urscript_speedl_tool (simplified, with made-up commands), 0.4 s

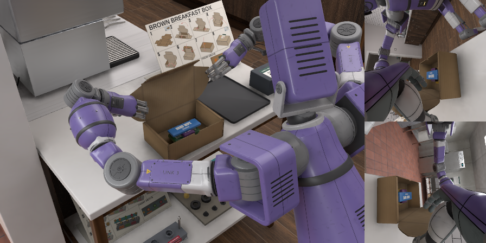R 108 735 1255, -70 70 13, -30 -13 -94, 64, tips 15 8 124, 21 86 125, 4 86 125, -13 86 122. L -182 775 1063, 11 73 68, -99 2 14, 64, tips 15 -7 124, 21 -87 125, 4 -86 125, -12 -87 121. Base. Camera 1783, -1 60 80, 100 2 0

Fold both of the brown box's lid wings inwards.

right: speedl(in_tool([0.035, -0.028, 0.085, -0.04, 0.08, -0.35]), a=5)
right: rq_move(85)
right: set_thumb([0.000, 0.000, 0.000])
right: set_index([0.000, 0.000, 0.000])
right: set_middle([0.000, 0.000, 0.000])
right: set_ring([0.000, 0.000, 0.000])
left: speedl(in_tool([0.000, 0.000, 0.000, 0.00, 0.00, 0.00]), a=5)
left: rq_move(85)
left: set_thumb([0.000, 0.000, 0.000])
left: set_index([0.000, 0.000, 0.000])
left: set_middle([0.000, 0.000, 0.000])
left: set_ring([0.000, 0.000, 0.000])
set_base([0.000, 0.000, 0.000])
